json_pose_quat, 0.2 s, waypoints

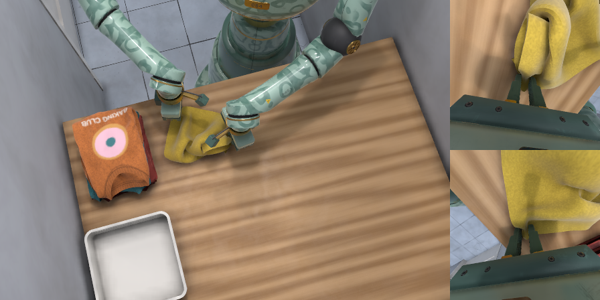R 362 -175 15, 6 1 -100, 99 16 6, 15. L 401 -3 16, 1 -10 -99, -82 -56 5, 16. Base. Camera 766 64 1302, -24 -6 -97, -20 98 -1
{"right": {"position": [0.362, -0.175, 0.015], "rotation": [0.020, 0.647, 0.762, 0.022], "gripper": 0.015}, "left": {"position": [0.401, -0.003, 0.016], "rotation": [0.043, 0.884, -0.465, 0.026], "gripper": 0.016}, "base": [0.000, 0.000, 0.000]}

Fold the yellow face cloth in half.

{"right": {"position": [0.369, -0.174, 0.012], "rotation": [0.018, 0.647, 0.762, 0.019], "gripper": 0.007}, "left": {"position": [0.396, -0.006, 0.014], "rotation": [0.044, 0.884, -0.465, 0.024], "gripper": 0.006}, "base": [0.000, 0.000, -0.001]}
